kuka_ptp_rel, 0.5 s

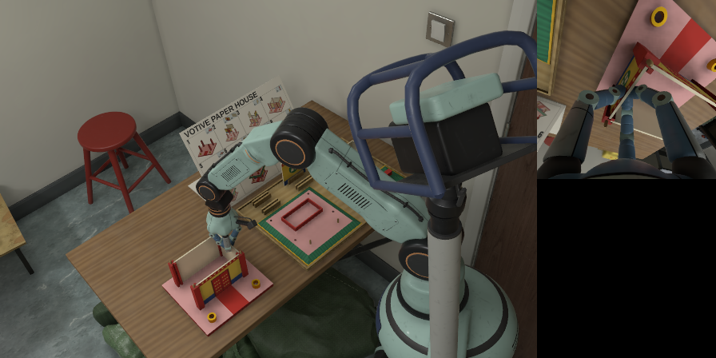R joints 8 42 90 1 41 -68, 540 -78 106, 1 0 -100, 51 86 0, 0, tips 0 -9 146, 6 4 145, -5 4 145. Torso joints 298. Base. Camera -25 842 1376, 29 -66 -69, -94 -32 -10

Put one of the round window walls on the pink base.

GRIP(29.9)
SET_thumb({thumb_x 1.0, thumb_y -47.8, thumb_z 20.5})
SET_index({index_x 36.6, index_y 33.4, index_z 21.4})
SET_middle({middle_x -38.7, middle_y 32.4, middle_z 21.5})
